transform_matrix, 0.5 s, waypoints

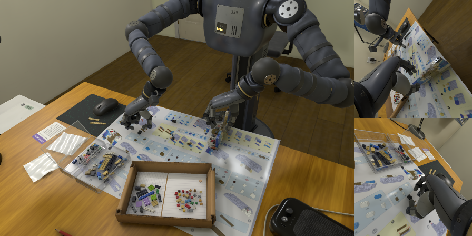R 632 -45 16, 7 6 -100, 64 -77 0, 16, tips 17 25 106, 17 69 108, 6 43 74, -10 40 66, -22 39 60. L 499 217 80, 25 7 -97, -29 96 0, 31, tips 15 -24 124, 24 -70 125, 7 -70 125, -10 -40 66, -21 -39 59. Camera 1018 526 611, -56 -54 -64, -65 76 -7
right matrix: 0.767 0.638 0.068 0.632 0.635 -0.770 0.062 -0.045 0.092 -0.005 -0.996 0.016; gripper: 0.016; thumb: 0.017 0.025 0.106; index: 0.017 0.069 0.108; middle: 0.006 0.043 0.074; ring: -0.010 0.040 0.066; little: -0.022 0.039 0.060
left matrix: -0.925 -0.291 0.245 0.499 -0.282 0.957 0.072 0.217 -0.255 -0.002 -0.967 0.080; gripper: 0.031; thumb: 0.015 -0.024 0.124; index: 0.024 -0.070 0.125; middle: 0.007 -0.070 0.125; ring: -0.010 -0.040 0.066; little: -0.021 -0.039 0.059

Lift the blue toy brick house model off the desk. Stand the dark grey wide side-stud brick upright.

right matrix: 0.332 0.942 0.052 0.633 0.907 -0.334 0.258 -0.043 0.260 -0.038 -0.965 0.019; gripper: 0.017; thumb: 0.017 0.024 0.106; little: -0.021 0.039 0.059
left matrix: -0.925 -0.291 0.245 0.499 -0.282 0.957 0.073 0.217 -0.256 -0.002 -0.967 0.080; thumb: 0.015 -0.024 0.125; ring: -0.010 -0.041 0.066
